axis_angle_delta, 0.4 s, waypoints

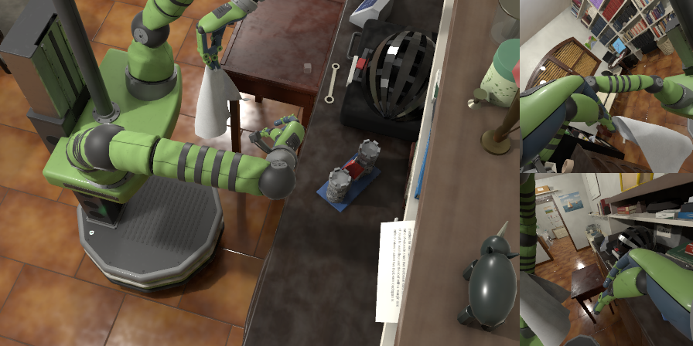R 561 -169 1385, -54 47 -70, 58 81 10, 20, tips 17 16 147, 15 68 144, 6 33 82. L 403 -97 1492, 0 -36 -93, 73 63 -24, 0, tips 16 -32 147, 15 -43 145, 7 -37 67. Camera 739 -908 2548, -13 47 -88, 96 28 1

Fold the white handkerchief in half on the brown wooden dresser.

right position: 0.1 0.0 0.0; rotation: 0.26 -0.21 -0.94 0.5; gripper: 1.7; thumb: -0.1 -0.3 -0.2; middle: 0.0 0.0 0.0
left position: 0.0 0.0 0.0; thumb: 0.1 -3.2 -0.5; index: 0.7 3.2 -2.0; middle: 0.0 0.1 -0.1
